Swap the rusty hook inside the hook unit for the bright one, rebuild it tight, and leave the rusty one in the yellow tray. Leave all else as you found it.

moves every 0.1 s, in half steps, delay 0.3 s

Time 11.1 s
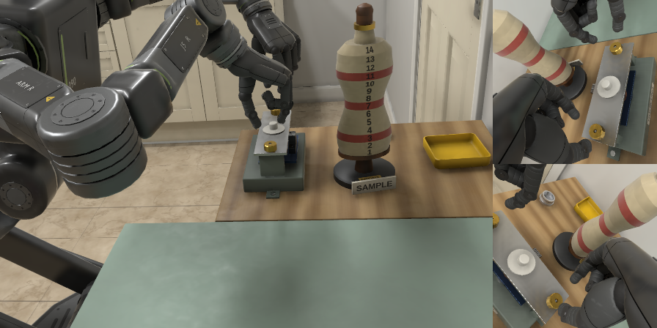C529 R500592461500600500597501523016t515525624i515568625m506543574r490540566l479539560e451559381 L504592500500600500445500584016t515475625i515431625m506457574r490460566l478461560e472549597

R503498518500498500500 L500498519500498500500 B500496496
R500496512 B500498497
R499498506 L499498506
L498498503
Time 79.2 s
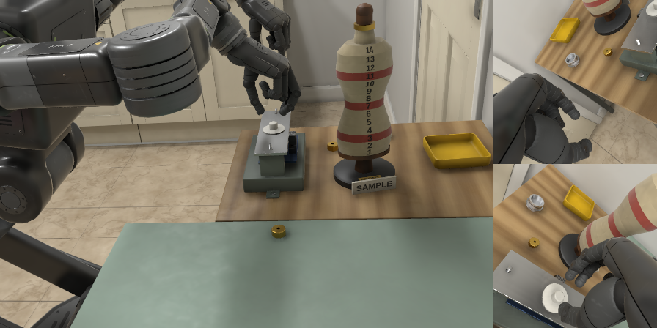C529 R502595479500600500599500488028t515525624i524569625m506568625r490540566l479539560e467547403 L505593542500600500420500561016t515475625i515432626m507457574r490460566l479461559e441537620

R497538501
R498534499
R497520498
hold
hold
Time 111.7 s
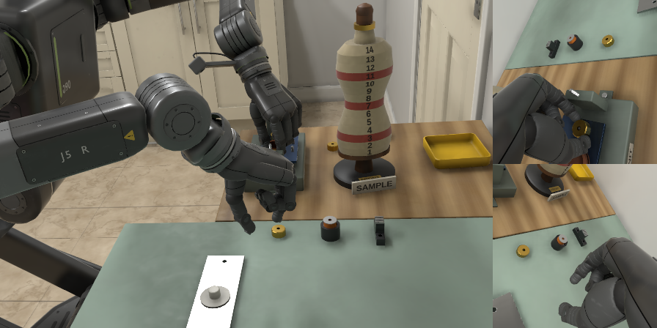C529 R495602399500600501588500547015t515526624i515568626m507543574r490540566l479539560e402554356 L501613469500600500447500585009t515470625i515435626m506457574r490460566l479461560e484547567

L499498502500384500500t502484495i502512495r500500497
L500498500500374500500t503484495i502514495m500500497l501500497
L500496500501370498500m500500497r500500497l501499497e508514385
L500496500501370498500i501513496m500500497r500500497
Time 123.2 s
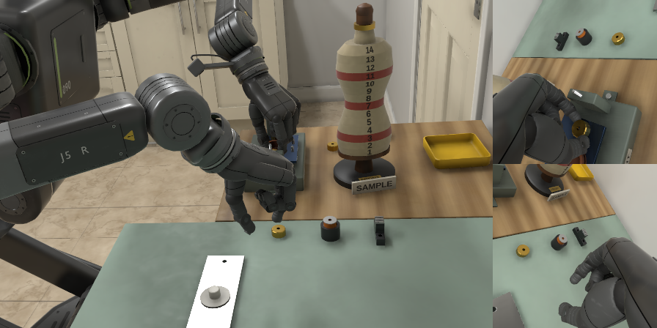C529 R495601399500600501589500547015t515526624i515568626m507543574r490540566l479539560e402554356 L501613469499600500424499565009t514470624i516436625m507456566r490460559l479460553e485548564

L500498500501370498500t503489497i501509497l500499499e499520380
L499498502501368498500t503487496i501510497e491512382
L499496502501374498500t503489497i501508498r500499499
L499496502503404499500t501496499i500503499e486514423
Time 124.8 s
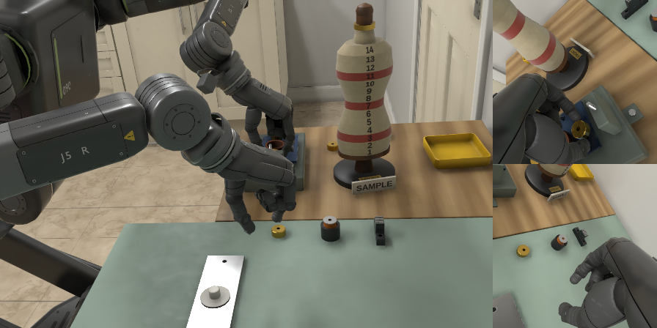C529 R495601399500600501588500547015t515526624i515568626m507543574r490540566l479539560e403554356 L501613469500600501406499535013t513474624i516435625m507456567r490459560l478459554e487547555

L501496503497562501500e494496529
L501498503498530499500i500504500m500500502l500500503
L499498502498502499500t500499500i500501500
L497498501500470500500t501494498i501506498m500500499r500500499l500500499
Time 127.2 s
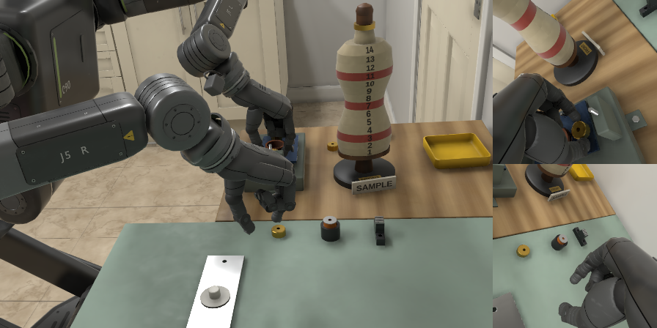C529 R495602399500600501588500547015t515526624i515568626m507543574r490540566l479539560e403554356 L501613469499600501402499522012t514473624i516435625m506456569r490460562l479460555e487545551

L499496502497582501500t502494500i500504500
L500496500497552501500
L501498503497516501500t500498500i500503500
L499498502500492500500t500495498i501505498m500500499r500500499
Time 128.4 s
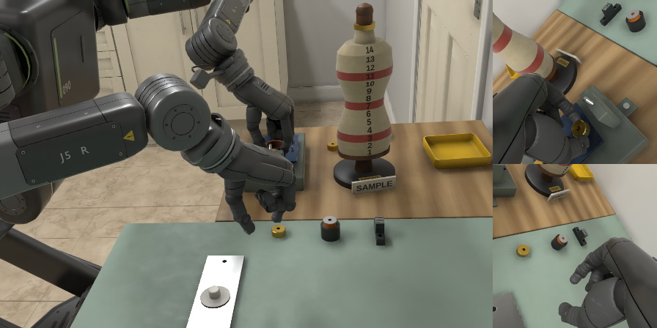C529 R494602399500600501589500547015t515526624i515568626m507543574r490540566l479539560e402554356 L501613469499600500401499514008t514470624i515438625m507456570r490460561l479460555e487552551

L499496502500398500500t502494499i501505499m500500499r500500499e485512418
L499498502502436501500t501500500i500499500m500500502r500500502l500500501
L499496502502470501500t500501500r500500502
Lt501502500i500499500
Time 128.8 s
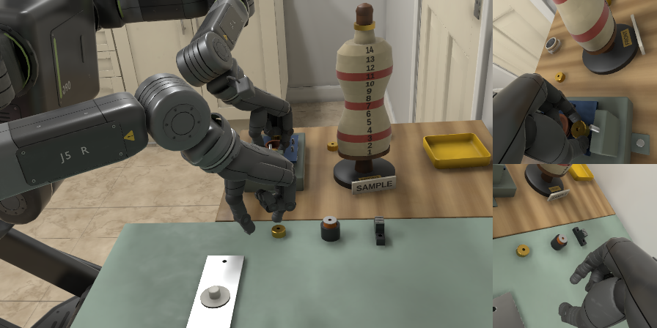C529 R495602399500600501588500547015t515526624i515568626m507543574r490540566l479539560e403554356 L501613469500600500421500439008t513470624i516437625m507456567r491460559l479460553e486555532

Lt501502500i500498500
Lt501502500l501500500
hold
Lt501502500
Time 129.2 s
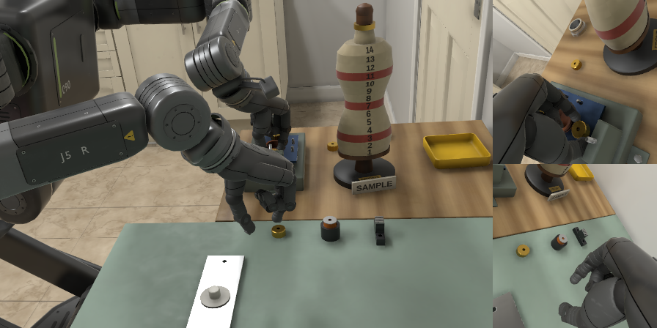C529 R495602399500600501588500547015t515526624i515568626m507543574r490540566l479539560e403554356 L501612469499600500429500429012t513472624i516434626m507456569r491460560l479460554e485556529

hold
L497498501498506499500t501503500
L497498501498514499500
L497498501500548500500e506468528
L499498502500586500500t501503500e509446553
L498498503500618500500
L500498504500626500500t501500500m500500502r500500502l500500502
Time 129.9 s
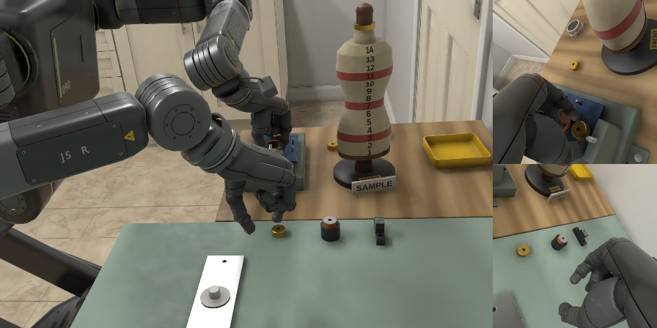C529 R495602399500600501588500547015t515526624i515568626m507543574r490540566l479539560e402554356 L501613469500600500425500434013t513473624i516434626m507456569r491460560l479460554e485554531

L498498503500628500500t501498501m500501503r499499503l500501502
L499498502500628500500m500501503r499499503l500501503
L498498503498622499500t500499500m500500502r499499503e491498602
L498498503498614499500m499500502r500500502l500500502
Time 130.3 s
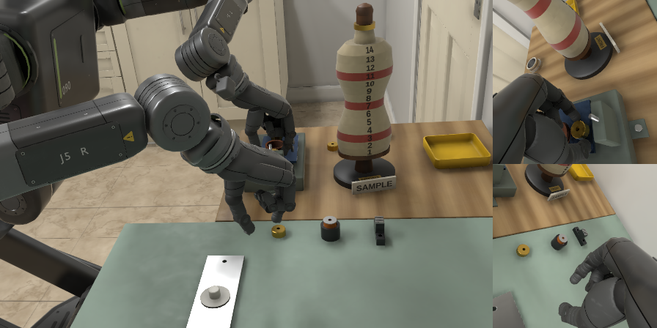C529 R494601399500600501589500547015t515526624i515568626m507543574r490540566l479539560e402554356 L501613469499600501400499501015t514475624i516434626m507456570r491460561l479460555e487547549

L498496503497598501500t500495500i500504500m499499502r500500502l500500502
L502496501497568501500t500495500i500505500
L502496501497536501500t500495500i500506500
L499498502500506500500t500498499i500502499
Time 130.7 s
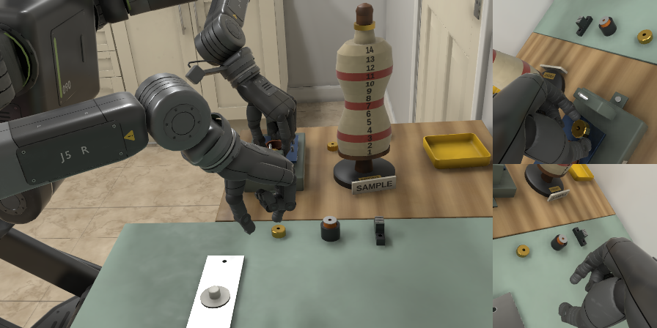C529 R495601399500600501589500547015t515526624i515568626m507543574r490540566l479539560e402554356 L501613469500600501429499571013t515473624i516434626m506457573r490460565l479461558e485546565

L499500502500478500500t501492498i501507498m500500499r500500499l500499499
L499500502500440500500t501487496i502512496m500500497r500500497l501500498
L499498502500406500500t501484495i502515495l501500497
L499496502500382500500m500500497r500500497l501499497
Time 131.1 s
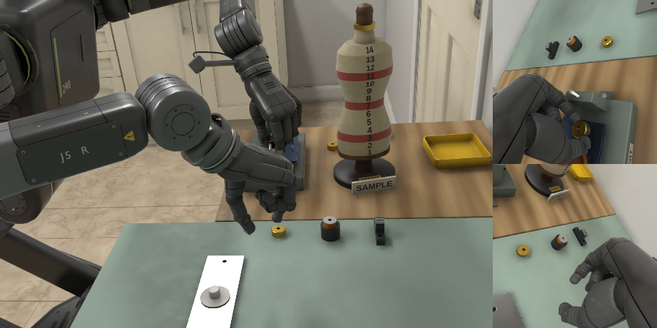C529 R495602399500600501589500547015t515526624i515568626m507543574r490540566l479539560e402554356 L501613469500600501446500584010t515471625i515436626m506456574r490460566l479461559e485547567

L500496500498372499500m500500497r500500497l501500497e511512399
L500496500498370499500m500500497l501500498
L499498502501370498500m500500497r500500497l500500498e498516381
L499498502503370499500
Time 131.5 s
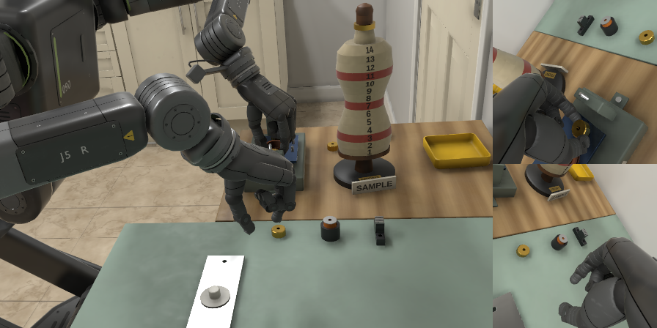C529 R494602399500600501589500547015t515526624i515568626m507543574r490540566l479539560e402554356 L501613469499600500407499538008t515469624i515437625m506456571r490460562l479460556e487549554

L499496502503376499500t502489497i501510497m500500498l500500498
L499496502500408500500t501496499i501503499m500500501r500500501l501500500
L498496503500448500500t500501500i500499500l501500501
L498498503500486500500t501501500i500499500
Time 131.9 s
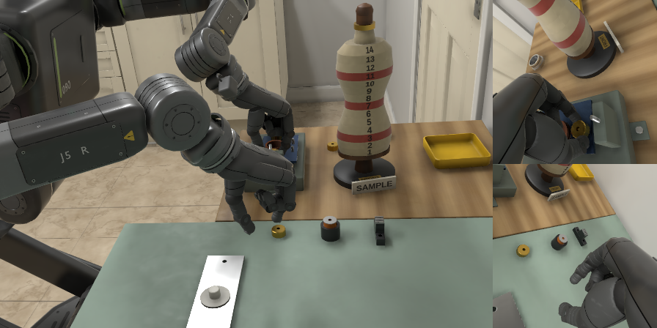C529 R495602399500600501588500547015t515526624i515568626m507543574r490540566l479539560e403554356 L501613469500600500410500457008t514470624i515438625m506456567r490460559l479460554e486554534

L498498503502514501500t501502500i500499500
L499498502500558500500t501502500i500498500e508468533
L499498502500598500500e512450568
L499498502500622500500t500501500
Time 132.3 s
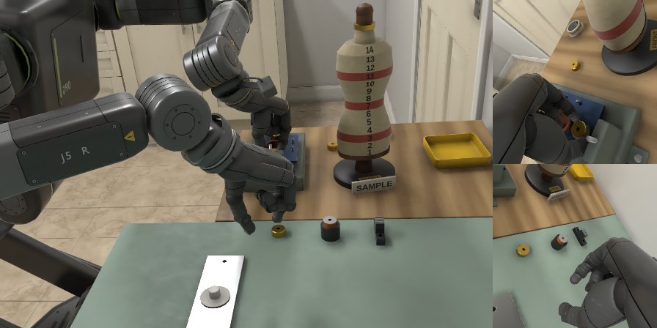C529 R495601399500600501588500547015t515526624i515568626m507543574r490540566l479539560e403554356 L501613469500600500427500431011t513472624i515436625m506456569r490460560l479461554e485556530

L498498503500630500500m500500502r500500502l500500502
L498498503500630500500t501500500r500500503l500501502
L498498503500628500500i499499500m500500502r500499503l500501502
L497496501499620502500m500500502r500500502l500500502
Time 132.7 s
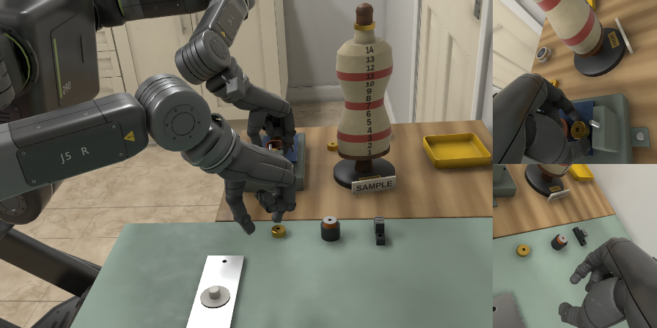C529 R495601399500600501588500547015t515526624i515568626m507543574r490540566l479539560e403554356 L501613469500600500401500486013t514473624i516434625m506456569r490460561l479461554e487549546

L497496501499614502500i500501500m500501504r500500503l500500503e488494577
L500496500497590501500t500495500i500505500
L502496501496558500500l500500502
Li500506500
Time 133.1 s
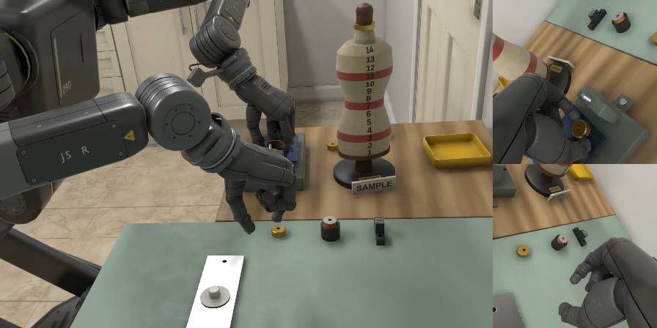C529 R495602399500600501588500547015t515526624i515568626m507543574r490540566l479539560e402554356 L501613469500600502421499562014t515473624i515433625m506456571r490459564l479461557e486549564

L499498502499498502500t500499499i500503499
L499500502500462500500t500493498i501508497m500499499r500500499l500500499
L499500502500424500500t501488497i502513496m500500497r500500497l501500497
L499498502500394500500t501485496i502514495
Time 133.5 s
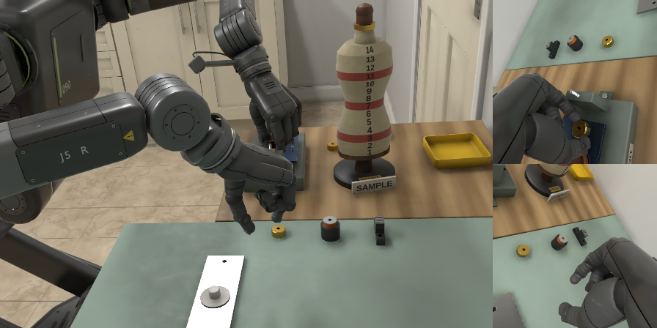C529 R495602399500600501589500547015t515526624i515568626m507543574r490540566l479539560e402554356 L501612469500600500447500585009t515471625i515437626m506457574r490460566l479461560e485548568

L499496502500378500500t502486496m500500497r500500497l501499497
L499498502501372498500m500500497r500500497l501499497
L499498502501370498500m500500497e503516382
L499498502501370498500i502513496m500500497r500500497l500500498e496510382
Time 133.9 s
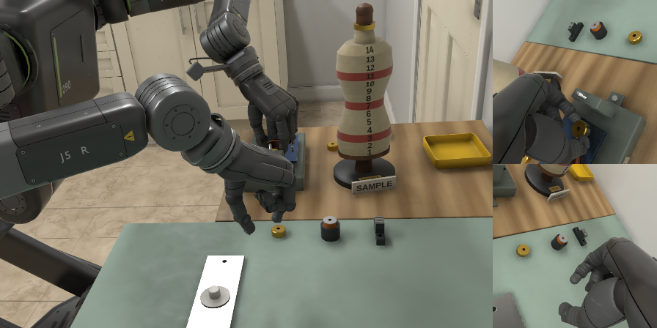C529 R494602399500600501589500547015t515526624i515568626m507543574r490540566l479539560e402554356 L501613469499600500413499549008t514470624i515438625m506457572r490460563l479461557e487551558

L497496501500368500500t503486496m500500497r499500497l500500498e488498382
L497496501500386500500t502492498i501507498m500500499r500500499l500500499
L497496501500424500500t500499500i500501500m500500501r500500501l500500501
Lt500501500i500499500m500500502
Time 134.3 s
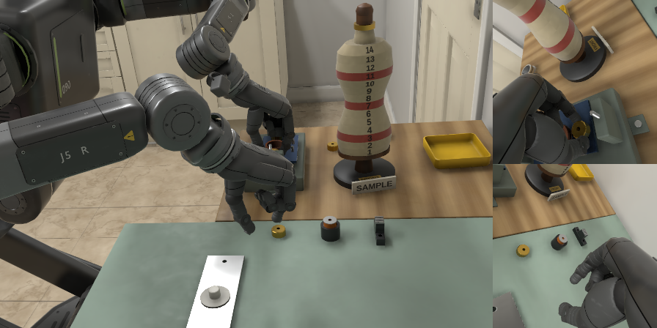C529 R495602399500600501588500547015t515526624i515568626m507543574r490540566l479539560e403554356 L501613469500600500405500468008t514470624i515438625m506456568r491460560l479460554e486553537

L499498502502496501500t500502500
L499498502502530501500t501502500i500499499r500500501e502476513
L499498502500574500500e506446544
L499498502500610500500
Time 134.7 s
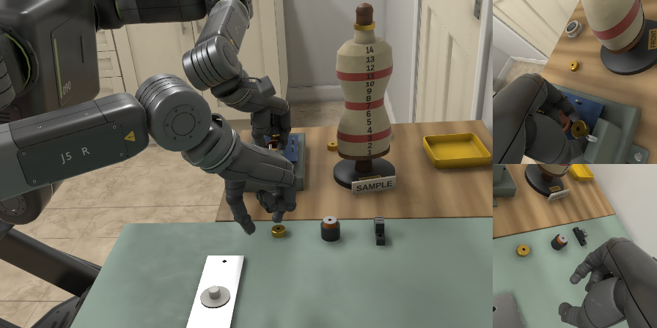C529 R495602399500600501588500547015t515526624i515568626m507543574r490540566l479539560e403554356 L501612469500600500428500431010t513471624i515436625m507456569r491460560l479460554e485554530

L498498503500626500500
L498498503500630500500
L498496503499630502500
L499496502499624502500i500499500m500500502r500500501l501500501e494496609
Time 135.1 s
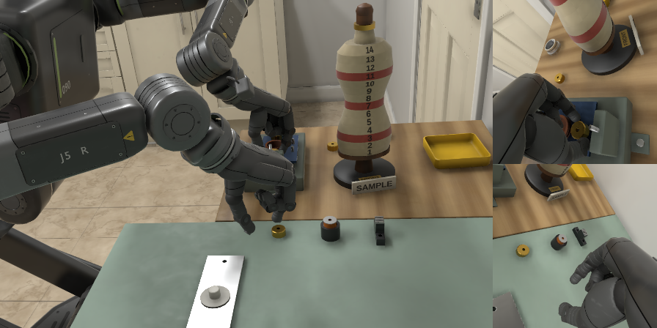C529 R494601399500600501589500547015t515526624i515568626m507543574r490540566l479539560e402554356 L501613469500600501404500474012t514473624i515435625m507456569r491460561l479460555e487546541

L499496502497616501500
L499498502497604501500t501497500i500499501m500500505r499500505l500501505e489492566
L499498502497576501500t501495500i500502501
L502496501498546499500t501495500
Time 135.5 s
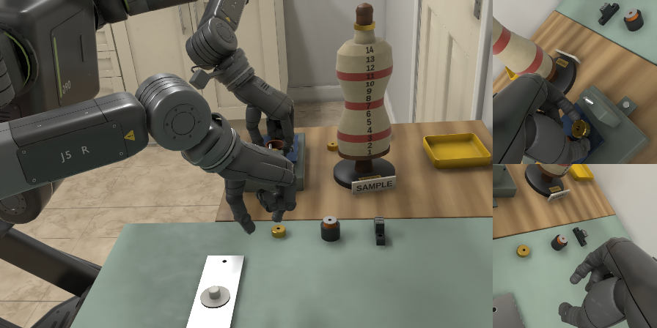C529 R495602399500600501588500547015t515526624i515568626m507543574r490540566l479539560e402554356 L501613469499600501415499553012t514473624i515435625m507456570r491460562l479460555e486545561

L500496500498522499500t500498500i500505500r500500501
Lt500498499i500503499
Lt500492498i501507498m500500499r500500498l500499499
Lt501486496i502512496m500500497r500500497l501500497
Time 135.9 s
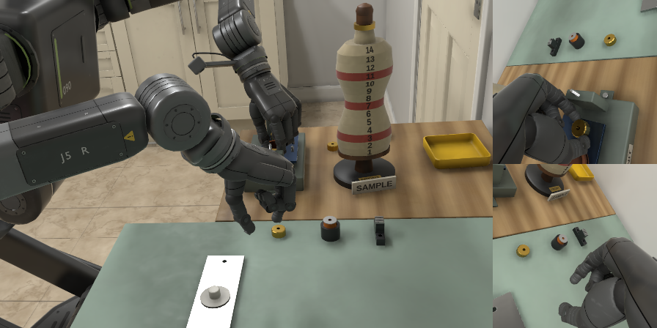C529 R495602399500600501588500547015t515526624i515568626m507543574r490540566l479539560e402554356 L501613469500600501447499585010t515470625i515435626m507456574r490460566l479461560e485544567

Lt501484496i502513496
L499496502500496500500t501487496i502511496m500500497r500500497l501499497
L499496502500488500500t500491498i501507498m500500497r500500497l501499497
L497498501500466500500t500493498i501505499m500500497e504518486
L497498501500428500500m500500497r500500497l500500498e509542470
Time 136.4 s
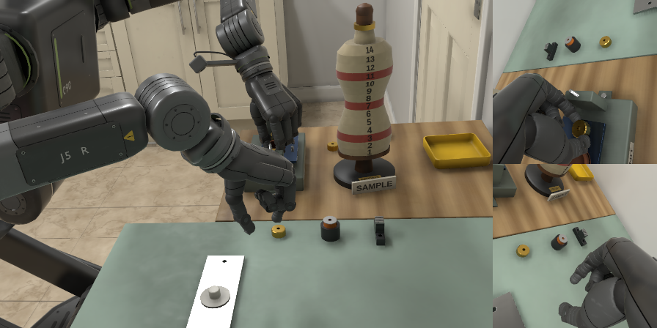C529 R495602399500600501589500547015t515526624i515568626m507543574r490540566l479539560e402554356 L501613469500600500449500586008t515470624i515437625m507456572r490460563l479461557e485545567

L499498502500396500500t501492498i501506499m500500497l500500498
L500498500498376499500t502491498i501508498m500500497r500499498
L500496500500372500500t502489497i501510497m500500497r500499498l500499498e510514393
L499496502501370498500t502487497i501511497m500500497r500499498
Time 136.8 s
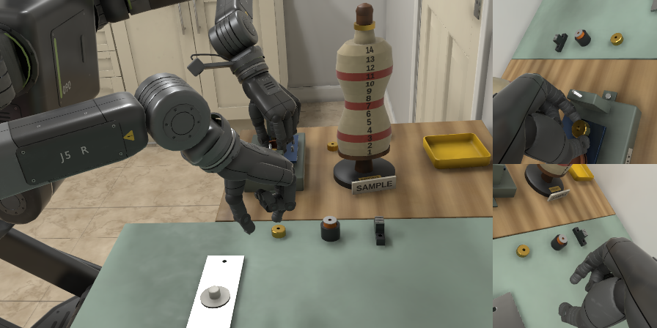C529 R495601399500600501588500547015t515526624i515568626m507543574r490540566l479539560e402554356 L501613469500600501426499567008t514470624i516437626m507456568r490460560l479460554e486550562

L499498502501370498500t503486496i501511496e497512380
L499498502501368498500t504484495i502512496m500499498r500499499l500499499e488514382
L499496502503384499500t502490498i501508498m500499499
L499496502503420499500t500499500i500501500m500500501r500500501l500500501
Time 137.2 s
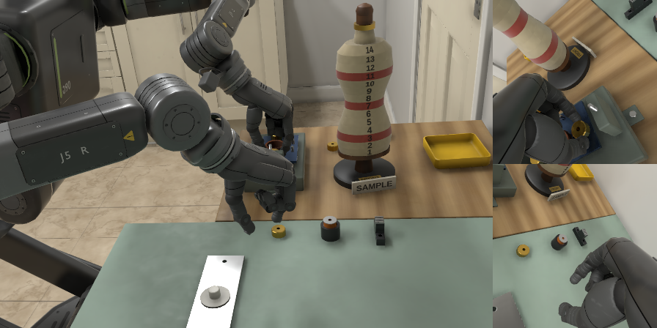C529 R495602399500600501589500547015t515526624i515568626m507543574r490540566l479539560e403554356 L501613469499600500400499491008t513470624i515438625m507456564r490459558l478459552e487553543

L498498503502460501500t500501500i500499500r500501501l500501501
L498498503500494500500t501502500i500499500
L498498503500528500500t501502500i500498500e503480514
L499498502500570500500t501503500i500498500e509448543
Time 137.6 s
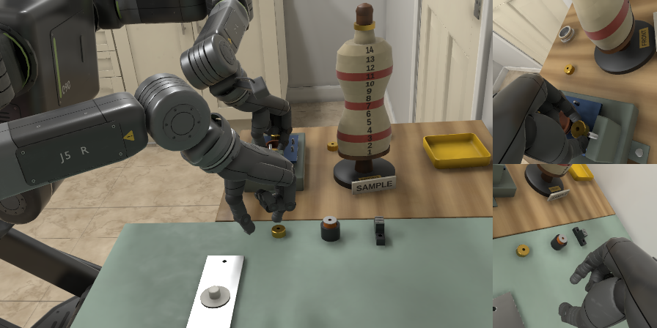C529 R495602399500600501588500547015t515526624i515568626m507543574r490540566l479539560e403554356 L501612469500600500426500432010t512470625i515437626m507455564r490459558l478459552e485556530

L499498502500606500500i500498500
L498498503500626500500t501501500m500500502r500500501l501500501
L498498503500630500500m500501505r500500504l500500503
L498496503500630500500t501499500m499501507r500501504
